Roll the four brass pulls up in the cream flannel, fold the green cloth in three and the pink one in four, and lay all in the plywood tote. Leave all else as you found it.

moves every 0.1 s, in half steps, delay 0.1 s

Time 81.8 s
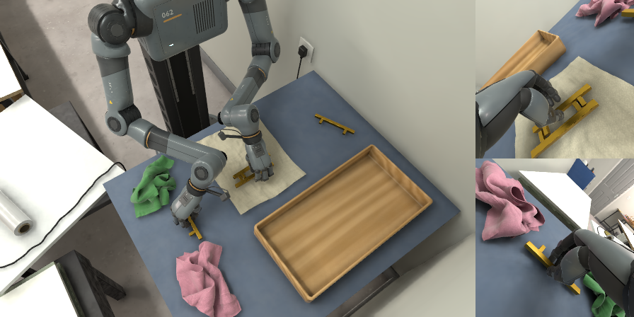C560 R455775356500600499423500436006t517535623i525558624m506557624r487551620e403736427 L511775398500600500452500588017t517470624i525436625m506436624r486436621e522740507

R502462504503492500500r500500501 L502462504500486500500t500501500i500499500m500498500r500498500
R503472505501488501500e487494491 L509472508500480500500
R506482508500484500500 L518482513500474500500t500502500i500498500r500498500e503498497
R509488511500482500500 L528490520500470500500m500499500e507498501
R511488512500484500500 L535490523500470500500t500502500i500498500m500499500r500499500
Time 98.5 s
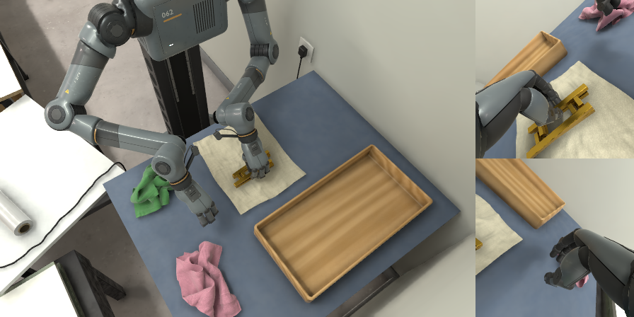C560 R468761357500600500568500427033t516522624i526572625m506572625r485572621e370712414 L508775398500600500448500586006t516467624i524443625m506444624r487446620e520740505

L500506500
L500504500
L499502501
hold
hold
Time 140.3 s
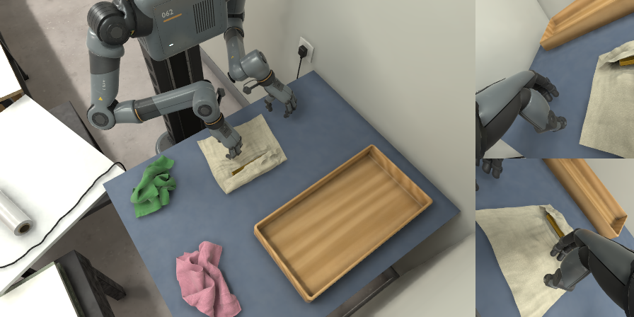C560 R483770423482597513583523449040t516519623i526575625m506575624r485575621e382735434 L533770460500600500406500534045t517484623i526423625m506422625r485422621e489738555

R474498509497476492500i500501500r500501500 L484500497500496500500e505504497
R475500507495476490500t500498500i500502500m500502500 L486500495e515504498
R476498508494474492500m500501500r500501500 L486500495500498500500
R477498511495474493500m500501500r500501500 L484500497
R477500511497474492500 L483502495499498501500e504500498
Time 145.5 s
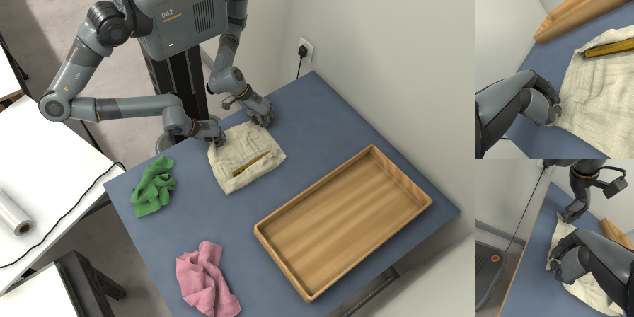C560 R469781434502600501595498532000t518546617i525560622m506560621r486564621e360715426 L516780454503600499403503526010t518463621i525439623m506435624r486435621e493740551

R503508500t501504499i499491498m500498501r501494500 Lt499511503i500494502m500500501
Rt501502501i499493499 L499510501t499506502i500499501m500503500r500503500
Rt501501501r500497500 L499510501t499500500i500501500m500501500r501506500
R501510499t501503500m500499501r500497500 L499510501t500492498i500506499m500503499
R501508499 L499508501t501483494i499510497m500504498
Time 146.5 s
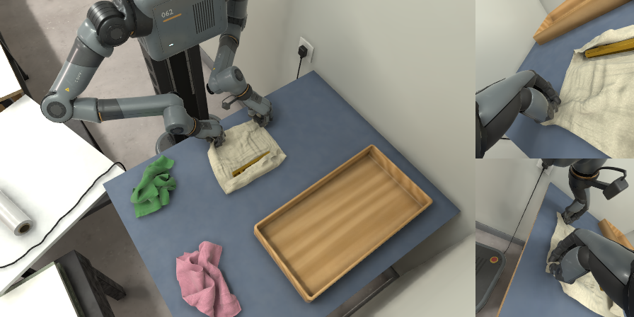C560 R471780434503600501595497532000t516543620i524555623m506556622r487555621e361716426 L516780454503600499403503526000t517450617i524444622m506444621r486442621e493740551

R503508500t506526486i499484493m500493497r500499500 Lr500502500
Rt506526486i499483493m500492497 Lt505481489i499517493m500506498r500502500
Rt506527486r500498500 Lt501513506i500496502m500496503
R501500499500500500500 L501500499500500500500t501509506i500500502m500501503r501506500
Rt506528485i499483492m500491496r500498500 Lt500507505m500502502
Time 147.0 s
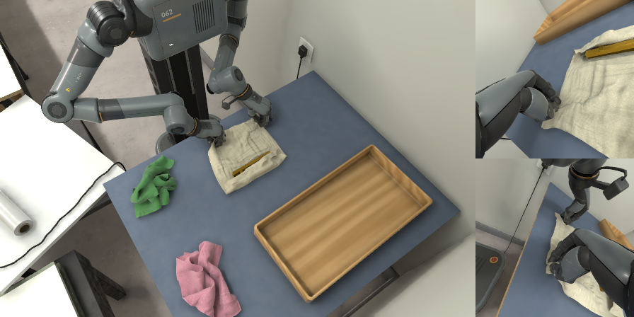C560 R471780434502600501595497532000t515543620i524555623m506556623r487553621e361716426 L516780454503600498403503526000t517456622i524443624m506443625r487445621e493740551

Ri498482492m500491496 Lt500500502i500503501m500505500r501506499
Lt500496500i500505500m500506499r500504499
Li499506500m500506500
Rt506528485i498481492r500499500 Li499507499m500506500
R501500499 Lt502488496i499508497m500503498
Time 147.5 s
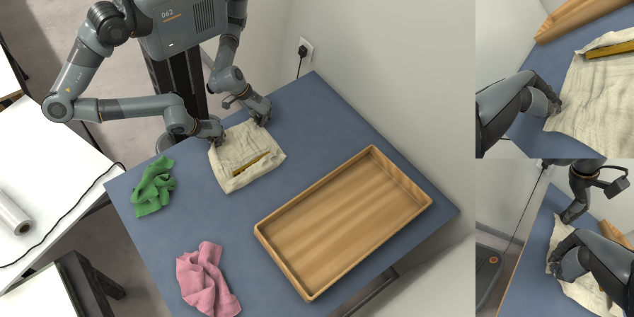C560 R471780434503600501595497532000t515543621i524555623m506556623r487552621e361717426 L516780454503600498403503526000t516457624i524446626m506449625r487452621e493740551

R501496499m500490496 L501500499t504473489i499517493m500507495
R500492497t507529484i498481491 L501494499t507460479i498523488m500511493
R503486497r500499500 L501486496501500501500t507459478i498523488
R504482496t507530484 L501482496
R502482494 L501482496e514504491
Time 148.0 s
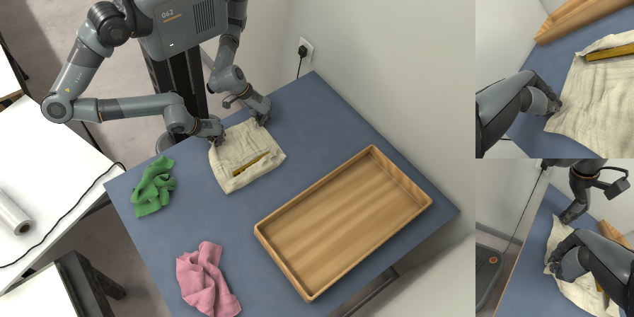C560 R472777434503600501595497532000t515543621i524554624m506555624r487551621e361716425 L516777453502600499403502526000t515453623i524448625m506449625r487452621e492741549

R501482496 L501482496e519504490
R503484497i498480490m500489495 L501484496i498524488
R501488499r500499500 L501488496
R501490499 L501490496t502505500i500500499m500500499r500497500e512502492
R501494499 L501494499i500501499e518502495
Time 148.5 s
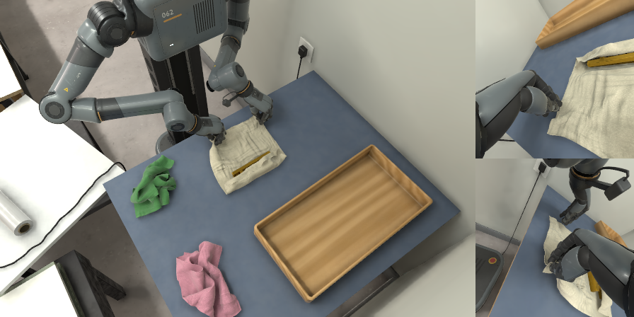C560 R472773433502600501595497532000t515543621i524554624m506556624r487550621e361714423 L516773452502600499403503526000t515454623i524448625m506448625r487452621e496742547

L501498501501502501500t502505500i500500499m500500499
Lt502494497i500505498m500502499
L500500500t502492496i500506498
Lt501497498i500503499m500501500
L499500501501496499500t501499499i500502499m500500501r500499500
L497500503501492499500t501502500i500498500m500497501r500497500
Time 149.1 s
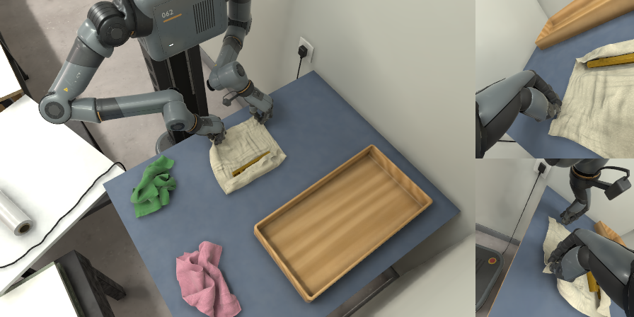C560 R472773433502600501595497532000t515543621i524554624m506556624r487550621e361714423 L516773452502600500404502527000t516457622i524448625m506449624r487449621e497742547

L495502503499488499500t500507501i501493501m500493501r499493500
L492502506499482499500t500510501i501491501m500490501r499491500
L492502509500480500500t500507500i501494500m500494499r499494500
L491502508500478500500t500507500i501494500m500493500r499493501
L491502508499478499500t500504500i500497500m500497500r500496501
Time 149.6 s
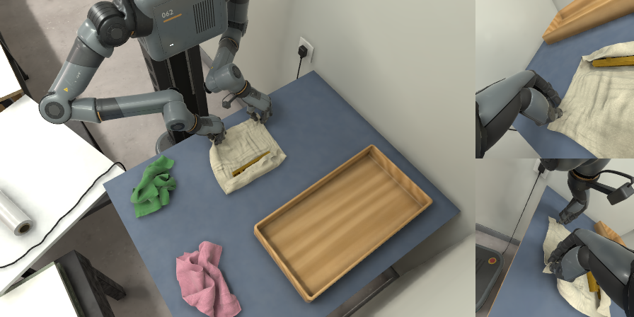C560 R472773433502600501595497532000t515543621i524554624m506556624r487550621e361714423 L515773454503600500401503512010t516467623i525440625m506440625r486440620e491742544

L491504508500480500500t500507500i501494500m500494500r499494500
L493504507501480499500
L493504507501478499500t500506500i501494499m500493499r499493500
L492502506500476500500t500503501i500497500m500496500r500496500
L492502506500476500500t500506501i501494500m500494500r499494500
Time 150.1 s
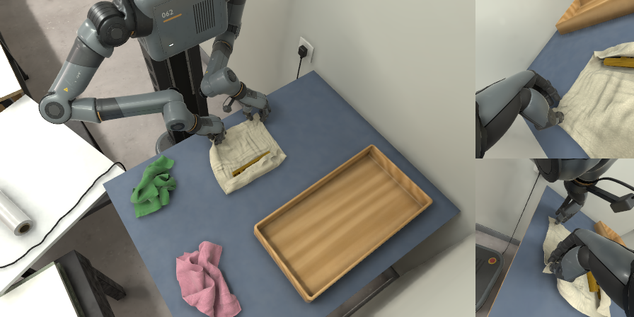C560 R472773433502600501595497532000t515543621i524554624m506556624r487550621e361714423 L513774455504600501400504493024t516474623i525433625m506433625r486433621e486742542

L492504506500474500500t501504500
L492506506500472500500t501507500i501493500m500493500r499493500e488500481
L495506506500474500500t500503500i500498500m500497500r500497500e504504480
L497506503500478500500t500506500i501495500m500494500r499494500e506506481
L499514501500482500500
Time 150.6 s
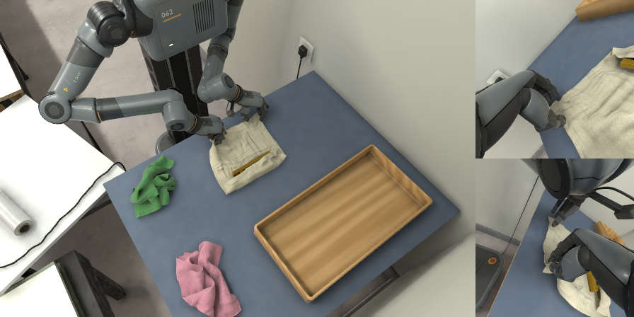C560 R472773433502600501595497532000t515543621i524554624m506556624r487550621e361714423 L510775457504600501406504466040t517482624i526425625m506425625r485424621e482743536

R500498500 L500524500
L500522500r500499500
L500512500i500499500
hold
hold
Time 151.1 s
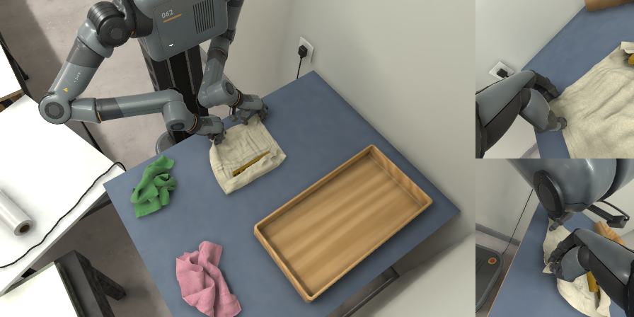C560 R472773433503600501595497532000t515543621i524554624m506556624r487550621e361714423 L510779457504600502408504461048t517485623i526421625m506421625r485421621e481743535

hold
L500504500
L500506500
hold
L500508500
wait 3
Lt500499501i500502500m500502500r500502500
L499508501t501495500i500503500r501506500
Lt501487498i499507499m500504499
L499508501t502477496i499513498m500507499r500505500
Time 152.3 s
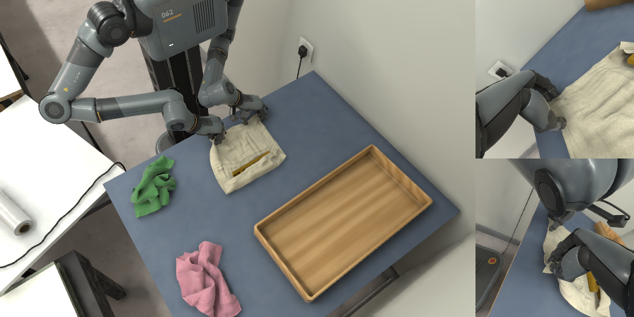C560 R472773433503600501595497532000t515543621i524554624m506556624r487550621e361714423 L510779457503600501408503461044t517483624i526423625m506422625r485424621e481742535

L499508499t502471492i499516496m500509498r500504500
Lt502478494i499513497m500509498r500505500
L500504500t501489497i499507499m500506499r501506500
Rt507530483 L497504500t498520506i501490503m500497502r500499500
L496506499t498523507i501490503m500497503r500499500
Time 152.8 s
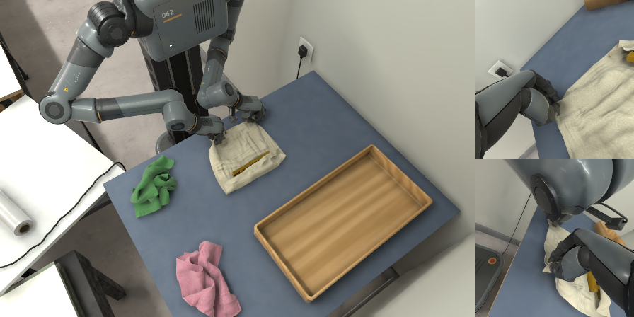C560 R472773433502600501595497532000t515543621i524554624m506556624r487550621e361714423 L510780457504600502408504461003t519456618i525440622m506434622r486432621e481742535

Lt498518505i501490503r500499500
L496510499t499510503i500499501m500500502r500503500
Lt499503501i500501500m500499500r501506500
L496510499t500497500i500506499m500501500
L494510498t501489497i499509497m500504498
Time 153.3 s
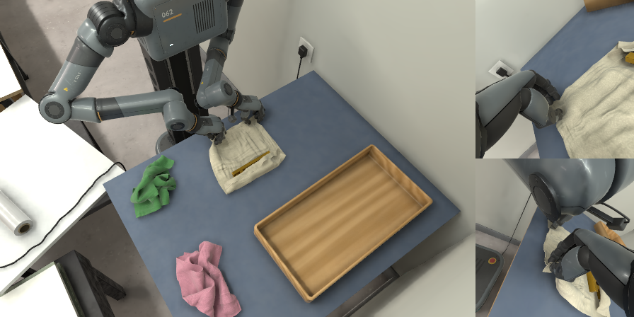C560 R472773433502600501595497532000t515543621i524554624m506556624r487550621e361714423 L509780457504600501408504461019t517467622i526431625m506431624r486434621e480742535

L496508499t502481493i499513496m500507498
L497508500t503475488i499516494m500509497r500501500
Lt503480490i499513496m500507498r500502500
L497506500t503482491i499513496m500506499
L496506499t503482491i499514495m500506499r500502500
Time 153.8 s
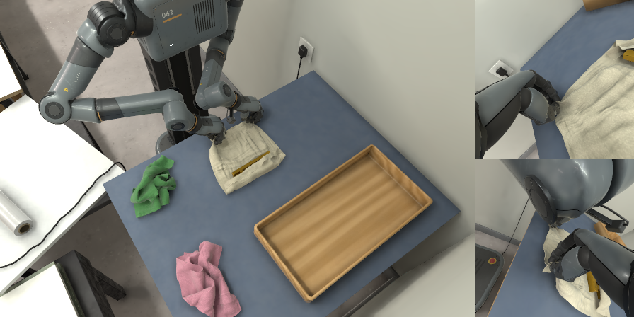C560 R472773433502600501595497532000t515543621i524554624m506556624r487550621e361714423 L508781456504600502408504461000t518453618i525440622m506439622r486437621e480742535

L496508499t503481491i499515495m500506499r500503500
L496508499t503481490i499517494m500506498r500503500
Lt504481490m500507498r500503500
L496510499t504481489i498519493r500503500
L494510498t504481489
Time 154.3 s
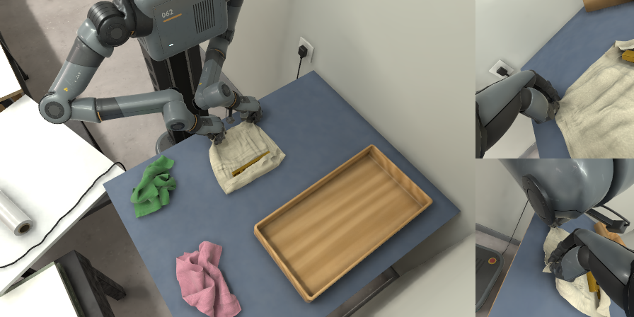C560 R472773433502600501595497532000t515543621i524554624m506556624r487550621e361714423 L508780456505600501408505461000t517450618i525439623m506444621r486441621e480742534

L494508498t504481489m500503499r500502500
Li498520492m500503499
Lt504481489i498521492r500501500
Lt504481489m500503499
Lr500501500
hold
Lt505481489m500503499
Li498522492
hold
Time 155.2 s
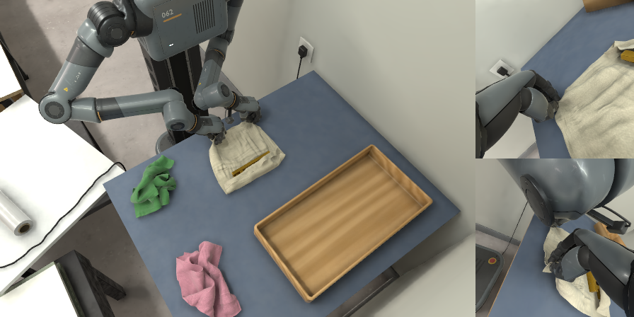C560 R472773433503600501595497532000t515543621i524554624m506556624r487550621e361714423 L507780456505600501408505461000t517449618i525438624m506447621r487444621e480742534

Lt505480489m500503499r500501500
Li498522491
L497508497t505479488m500504498
R500498497 L498498496500506503500i498523491r500501500e516502500
R500496494 L501484493502510504500e521504500
R501490490 L505466488502516504500t505478487r500501500e518504495
R501486487499500501500 L506454481500520503500i498523490e518506492
R502480483499502501500 L507450480499522501500m500504498r500501500
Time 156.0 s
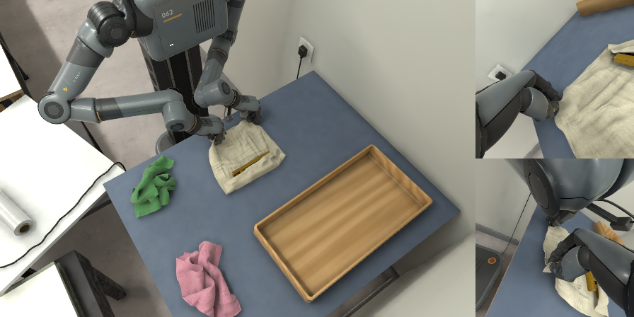C560 R472771431502600501595497532000t515543621i524554624m506556624r487550621e361713422 L507775454503600502405503470000t517449619i525439625m506448621r487446621e484743533

R506472478 L511452478499524501500
R510462474500502500500 L514456475500524500500
R512456471500504500500 L515458471500524500500i498524490
R515454465 L515462468500522500500
R516454464500502500500 L516462466500522500500
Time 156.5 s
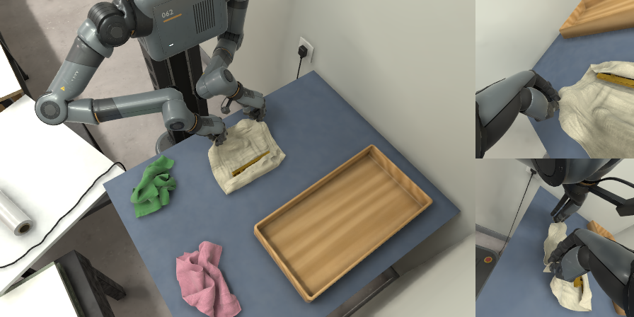C560 R475762424502600500595498530000t515543621i524554624m506556624r487550621e363709416 L511762447502600501400502492000t517449619i525439625m506447621r487447621e490745528

R516460464501504501500 L518466465500522500500
R518466462503506503500 L518468465501522501500
R519468458503504503500 L520468462501520501500
R520470456504504501500 L523470459503520503500
R523472453504506501500 L523474456503520503500
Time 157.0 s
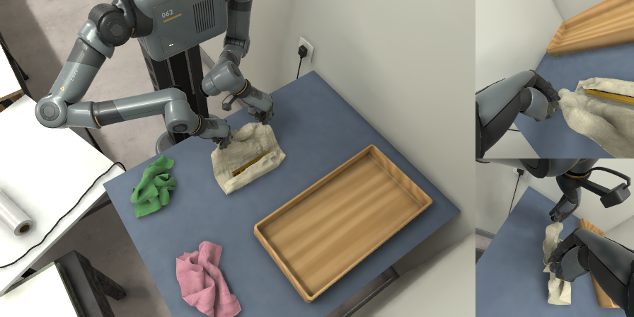C560 R479752414501600502596499526000t515543621i524554624m506556624r487550621e367706410 L516754438502600501401501510000t517449619i525439625m506448621r487447621e495745520

R523478453503506503500 L524480455503518503500
R526486453503506503500 L524488455503516503500
R528494453504506504500 L524494455504516504500e536492460
R527500452506506505500 L528498453506514505500e539490457
R528502450509506505500 L530502451507512507500
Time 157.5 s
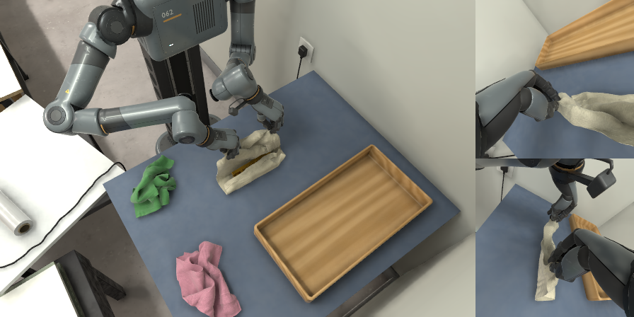C560 R486747400498600507598501520000t515543621i524554624m506556624r487550621e378705403 L523749424498600506404496529000t517449619i525439625m506447621r487447621e504743505

R530504449509508505500 L527506452507510507500
R528506450509508505500 L526506453509510505500e531482456
R527510454509506508500 L524510455510508506500e543480458
R529514456510504509500 L529514456512506508500e533478457
R529522456512504508500 L527524457512504508500e519478458
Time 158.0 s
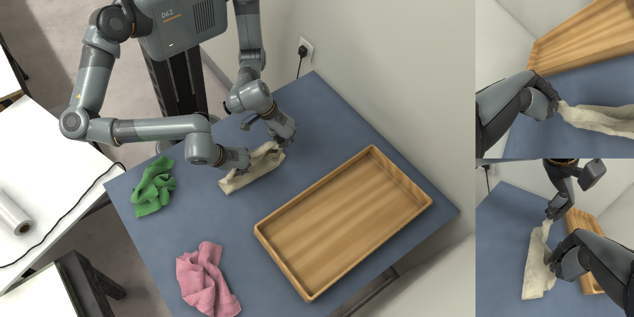C560 R493748388493599516599505515000t515543621i524554624m506556624r487550621e388706399 L530751412493599515407488536000t517449619i525439625m506447621r487447621e510739495

R526530456513504509500 L524532457510504509500
R520536459513504509500 L520536462510502509500
R519540463512502508500 L518540468512502508500
R518542471512502508500 L517542472512502508500
R517542475512502508500 L513542477512502508500e517478472
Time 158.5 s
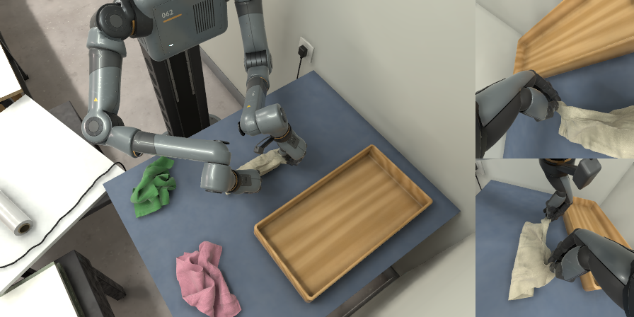C560 R500758376485594530598512513000t515543621i524554624m506556624r487550621e407707397 L536761401484595529410474536000t517449619i525439625m506447621r487447621e514732482

R513544479510500506500 L509542481510502506500e524478476
R509544484509500505500 L509540487509500505500e517482481
R505534488504500504500 L507530493507500504500
R502524494504500504500 L502522494506500502500
R500510497 L500512497
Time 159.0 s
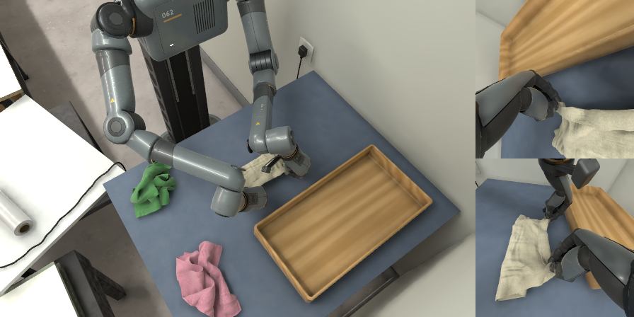C560 R503769372479590538598516514000t515543621i524554624m506556624r487550621e419707398 L539771397479590538412466534000t517449619i525439625m506447622r487447621e518727477

hold
R500500500
hold
hold
hold
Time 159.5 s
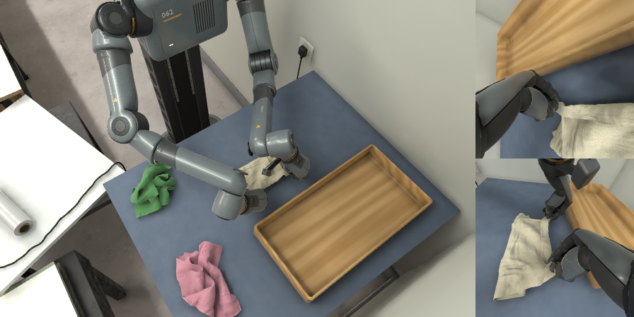C560 R503770372479590539598517514000t515543621i524554624m506556624r487550621e420707398 L539772397479590538412465533000t517449619i525439625m506447622r487447621e518727477

hold
R500506497506500502500 L500504500504504504500
R500512497512500505500 L501508499508506509500
R502516494518500510500 L504512496511508512500m500505498
R505516491521500513500t507530484 L507514495512510513500
R506510487515500508500t506523489i499484493m500491496r500502500 L507510493509508511500t504485492i498520492m500503499r500499500
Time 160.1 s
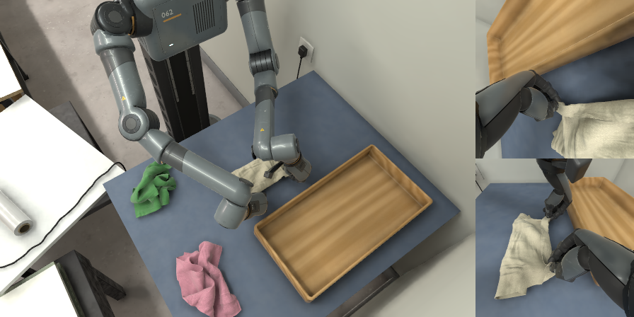C560 R503773371474584549597521516000t515543621i524554624m506556624r487550621e428705399 L539774397475586545417457535000t517449618i525439625m506447622r487447621e518725474

R504506493507500504500t503507498i500494498m500497499r500505500 L507506493505506507500t501502501i499510497m500498501r500496500
R497502500503500503500t502491502i501505500m500505500r499511500 L507504493t500517505i500501500m500492503r499492500
R496500502500500503500t502488502i501507500m500506500r499511500 L505502491t500520505i500500499
Rt503487502i501508500m500506500r499507500 Lt500521505m500493502
Rt501493501i500505501m500503500 L500500497500500500500t500509501i500498500
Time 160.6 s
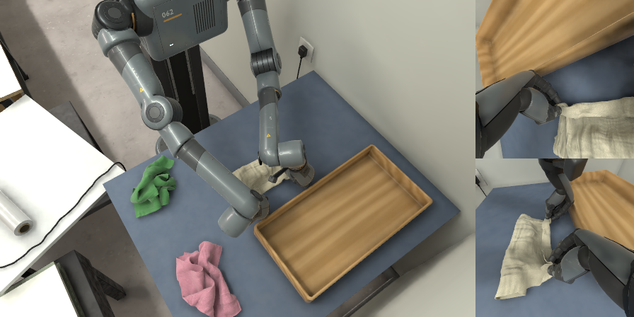C560 R503774371471580553596523518008t517535623i525559624m506560624r486560621e444699403 L541775395473583549420452537007t517464623i525440624m506440625r486439621e519720470

Rt500499500i500501500 Lt500502500
Ri500499500m500499500 Lt500498500
hold
hold
R500494494496504499500t500495500i500505500m500505500r500505500e460526488 L504492501496502499500t500503500i500496500m500496500r500496500
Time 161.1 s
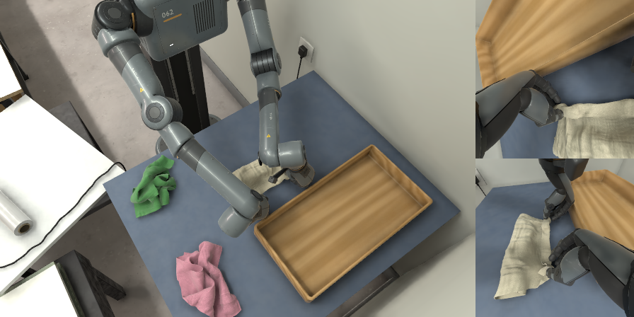C560 R503774371471580553596523517013t517532623i525561624m506561624r486561621e444698403 L541775395473583549420452537013t517468624i525438625m506439625r486439621e519720469

R498486496490506499500t500497500i500504500m500504500r500504500 L510484506491506498500t500502500i500498500m500497500r500497500
R492478501486510498500t500492500i501508500m500509500r499508500 L516476512486510498500t500507500i501493500m500493500r499492500e525526538
R490472502481514497500t500497500i500502500m500503500r500503500 L519470514481512497500t500502500i500499500m500498500r500498500e538528550
R495470503479514497500t500493500i501506500m500507500r499507500 L522470517479514497500t500506500i501494500m500494500r499494500e543524554
R498472506479514497500t500497500i500502500m500502500r500502500 L524474518480514498500t500501500i500499500m500499500r500499500e541520553
